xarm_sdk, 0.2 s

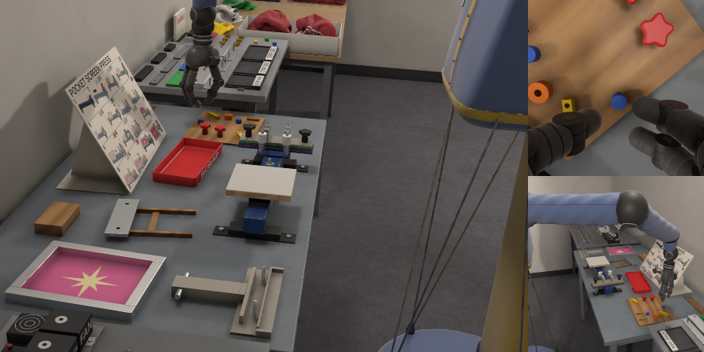R 856 -342 90, -1 1 -100, 76 65 0, 25, tips 0 -24 177, 15 23 178, -15 23 178. Base. Camera 475 1714 801, 8 -90 -42, -99 -11 5
arm.set_servo_cartesian([856.2, -342.2, 89.7, 180.0, -0.6, 130.3])
arm.set_gripper_position(139)
arm.move_thumb(0.0, -24.3, 176.7)
arm.move_index(15.2, 23.3, 178.3)
arm.move_middle(-15.2, 23.0, 178.3)
base.move(0.0, 0.0, 0.0)

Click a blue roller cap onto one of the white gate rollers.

arm.set_servo_cartesian([857.0, -342.4, 64.6, 179.7, -0.2, 130.3])
arm.set_gripper_position(141)
arm.move_thumb(0.0, -24.3, 176.5)
arm.move_index(15.2, 23.5, 178.0)
arm.move_middle(-15.2, 23.2, 178.6)
base.move(0.0, -0.1, 0.0)
